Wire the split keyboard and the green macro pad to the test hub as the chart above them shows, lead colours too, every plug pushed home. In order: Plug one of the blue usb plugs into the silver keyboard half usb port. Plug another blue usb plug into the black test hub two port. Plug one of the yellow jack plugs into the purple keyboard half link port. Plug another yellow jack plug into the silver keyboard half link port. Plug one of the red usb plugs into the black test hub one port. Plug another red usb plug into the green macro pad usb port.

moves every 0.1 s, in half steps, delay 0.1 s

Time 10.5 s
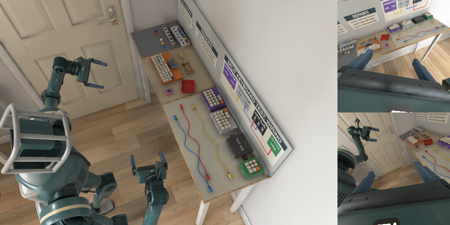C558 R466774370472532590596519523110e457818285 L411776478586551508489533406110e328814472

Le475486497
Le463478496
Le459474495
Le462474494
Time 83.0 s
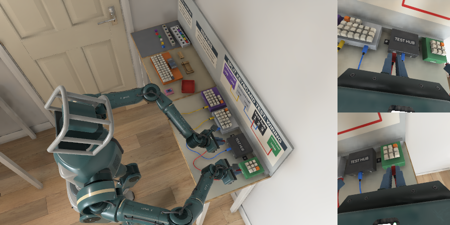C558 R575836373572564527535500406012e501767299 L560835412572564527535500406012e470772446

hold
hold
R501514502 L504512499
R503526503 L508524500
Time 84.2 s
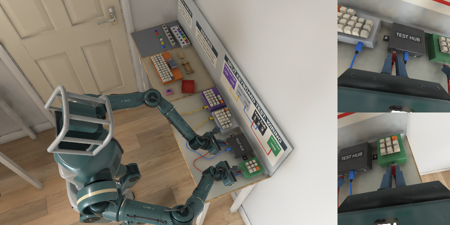C558 R577846374572564527535500406012e503774303 L563844413572565526535499406012e471778443

L504500501
L508500502
L508500502
L507500504
L510498507501500498500
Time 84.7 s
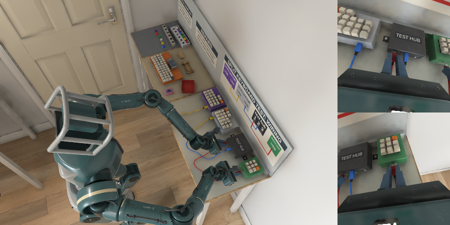C558 R577846374572564527535500406012e503774303 L564844414571565526535499406012e471779442

L514496510501500496500
R500502500 L515496513
L518494516
L522494517504498495500
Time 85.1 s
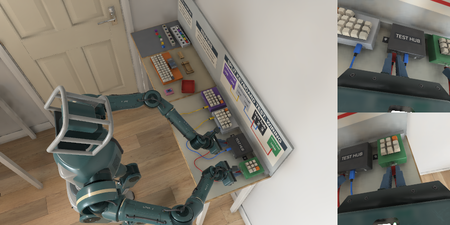C558 R576845374572564527535500406012e502774303 L565844414571565526535499406012e471779442

L523494519
L525494520
L527492521502498492500
L523492519
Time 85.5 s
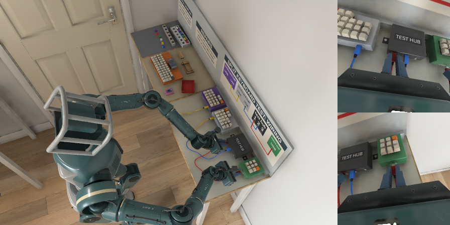C558 R576845374572564527535500406012e503774303 L566844414571565526535499406012e471780441

hold
hold
R510506503498500501500
R515508505
R515506506
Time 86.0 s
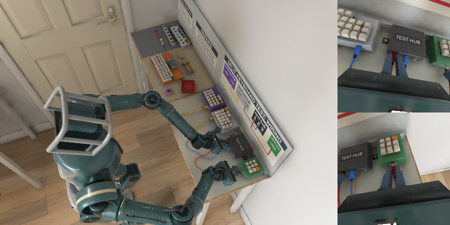C558 R577846375572564527535499406012e503774305 L566844414571565526535499406012e471780441

R512506503
R515504505501500498500
R519504506
R523502507
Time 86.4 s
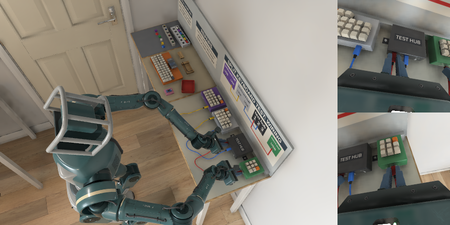C558 R579846375572564527535499406012e503774306 L566844414571565526535499406012e471780441

R526502505501500498500
R527500506501500496500
R529500507
R531500507
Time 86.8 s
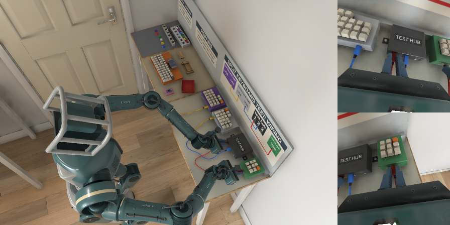C558 R579846375572564527535499406012e503774307 L566844414571565526535499406012e471780441

R529498507502502494500
R527498506
hold
hold
R522500504501500496500 L517494513
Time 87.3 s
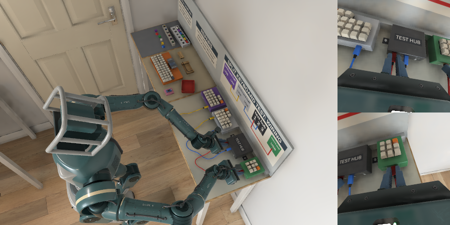C558 R580846376572564527535499406012e503774307 L566844414571565526535499406012e471780441

R513500504 L510496509503500497500
R508502502501500498500 L503496503501500498500
R502502501 L498498499501500498500
R500502500500500500500 L496498499
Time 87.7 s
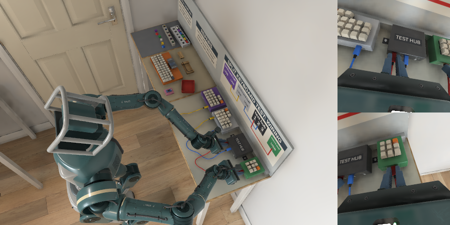C558 R580846376572564527536499407012e503774306 L566844414572565526535499406012e471780442

L498498499500500500500
hold
hold
L500500500
hold
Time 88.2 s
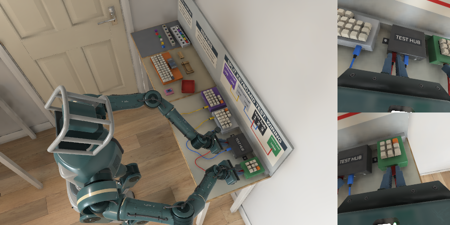C558 R580846376572564527536499407012e503774306 L566844414572565526535499406012e471780442

hold
hold
R500502500500500500538 L498500499500500500518
hold
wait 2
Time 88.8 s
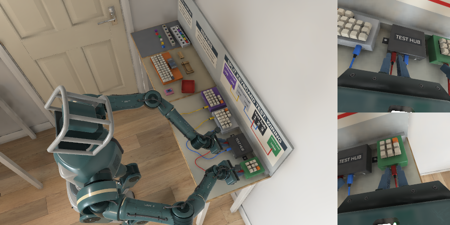C558 R580846376572564527536499407028e503774306 L565844414572565526535499406027e471780442

hold
hold
L500498500
R498490499 L498486499
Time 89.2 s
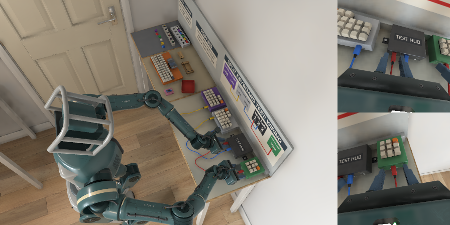C558 R580846376572564527536499407050e503774306 L565844414572565526535499406030e471780442

R496476499 L492468498
R492460498 L486448498
R490448499 L480434505
R483440495500502500500 L465434519501502498500
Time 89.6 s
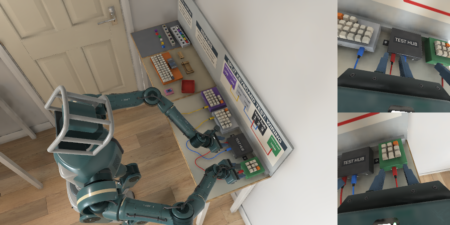C558 R579840375572564527536499407050e503769304 L563836414572565526535499406030e470773447

R471438492 L446442536
R455442489501502498500 L432452549501502496500
R441446487501502496500 L425456555501504496500e457448581
R434450483501504496500 L423460557503504497500
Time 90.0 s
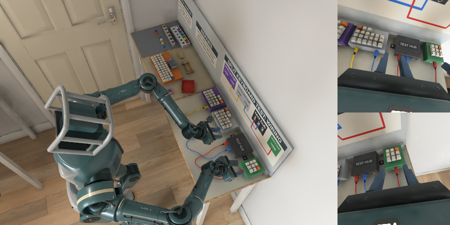C558 R572827373573563526534499406050e500762296 L551824422574563525533499406030e463762463

R434450483501504496500 L423460557
R434452483501504496500 L423462557501502498500
R432452484502504494500 L423462557501502496500
R432452484503504497500e478474469 L422462558503504497500
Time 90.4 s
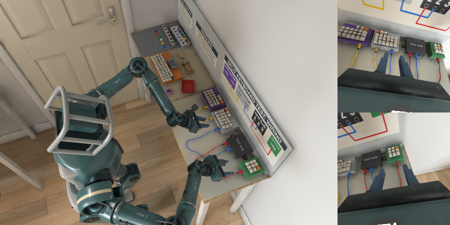C558 R557817370576561524531499405050e495757287 L535815434576560524531499405030e450754479

R432452482503504497500 L423460557503504497500
R436460483501504496500 L425464555
R442472485 L430472553501502498500
R457490490500502500500 L446490541
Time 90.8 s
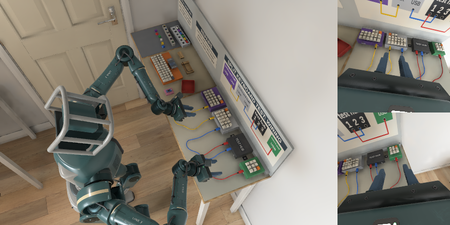C558 R543807366578558523529500404050e491753281 L519807445578558523528500404030e433751493

R471504493500502500500 L463506527
R487510496 L481510513
hold
R500502500 L499502502
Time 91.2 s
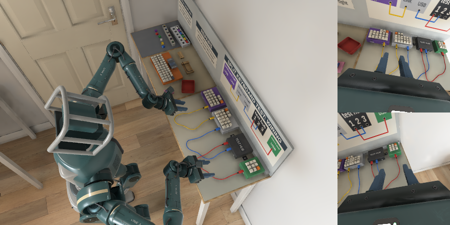C558 R538808365578558523528500404050e490753280 L512807450579558523528500404030e427753496

hold
L500500500501500498500
L500500500
L500500500500500500500
hold
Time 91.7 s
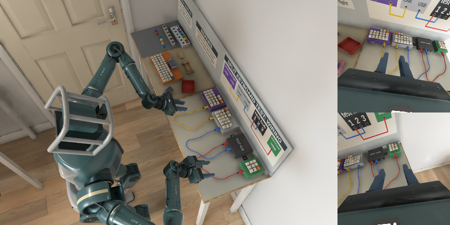C558 R538808365578558523528500404050e491753280 L512808451579557523528500404030e427753496

hold
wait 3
R502500501 L502502501
hold
hold
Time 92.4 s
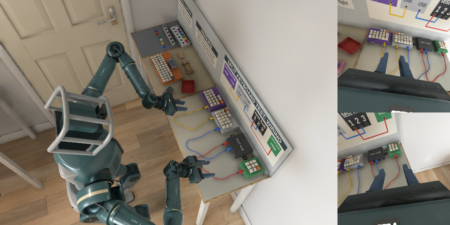C558 R538808365578558523528500404050e491753280 L512808451579557523528500404030e427753496

hold
hold
hold
hold
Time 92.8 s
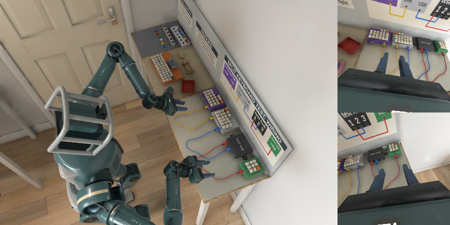C558 R538808365578558523528500404050e491753280 L512808451579557523528500404030e427753496

hold
hold
hold
hold
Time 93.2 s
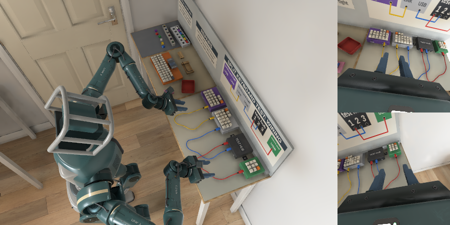C558 R538808365578558523528500404050e491753280 L512808451579557523528500404030e427753496

done
